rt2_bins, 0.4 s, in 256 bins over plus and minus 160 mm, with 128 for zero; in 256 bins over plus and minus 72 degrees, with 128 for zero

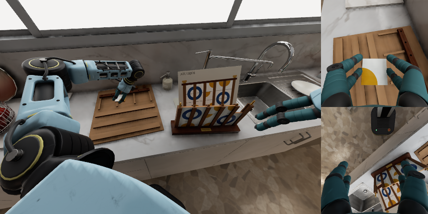R 380 -157 1306, 0 0 -100, 0 100 0, 112, tips 19 -66 131, 19 66 131, -19 66 131, -19 -66 131. L 397 509 1082, -33 52 -79, 84 55 0, 51, tips 18 34 131, 19 -33 131, -19 -35 131, -19 35 131. Base. Head 32 49. Camera 121 42 1531, 56 34 -75, 52 -85 0

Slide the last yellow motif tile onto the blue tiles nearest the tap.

0 128 128 128 128 128 128 0 128 128 128 128 128 128 128 128 128 128 128 128 128 128 128 128 128 128 138 128 128 128 128 128 128 128 129 128 128 127 128 124 134 124 128 128
